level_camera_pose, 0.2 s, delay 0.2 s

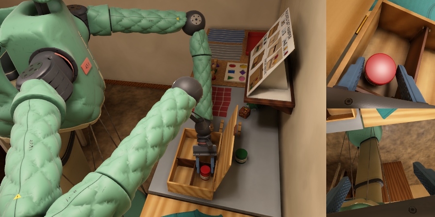R -66 631 591, -42 90 8, -16 1 -99, 110. L 99 1074 771, -5 75 -66, -100 0 7, 56. Base. Camera 1129, -6 65 76, 100 10 0
R483658398458590508484501401110 L525769443495575434400500507056 B500500500

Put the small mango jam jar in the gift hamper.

L525766443496575434400500507064
